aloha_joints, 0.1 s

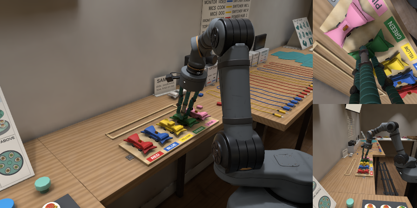R joints -42 78 17 99 -8 62 31, 523 -97 916, 24 -1 -97, -97 -3 -23, 30. Torso joints 632. Base. Camera -52 613 1383, 65 -63 -43, -69 -72 0
[-0.733, 1.353, 0.304, 1.722, -0.132, 1.081, 0.547, 0.24, 0.632, 0.000, 0.000, 0.000]

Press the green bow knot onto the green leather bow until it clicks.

[-0.738, 1.355, 0.333, 1.735, -0.119, 1.044, 0.555, 0.16, 0.630, 0.000, 0.000, 0.000]
